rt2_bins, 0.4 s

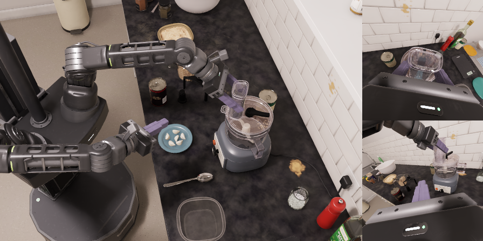R 534 99 311, 15 92 -37, 98 -18 -3, 0. L 698 313 318, 70 23 -67, 32 -95 0, 68. Camera 978 -461 1325, -32 48 -81, 84 54 -1

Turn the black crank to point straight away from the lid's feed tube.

0 128 128 128 128 128 128 255 130 125 125 127 129 158 120
